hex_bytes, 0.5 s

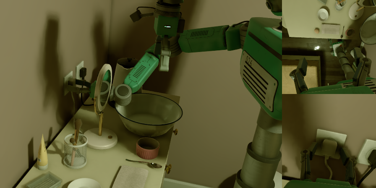R -223 609 1345, -99 -5 13, 13 2 99, 66. L 88 314 900, 0 100 0, -7 0 100, 115. Camera 775, 5 42 91, 99 -11 0

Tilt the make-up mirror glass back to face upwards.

A188E55F494378D8926E6927A82BE96107F47FCB04
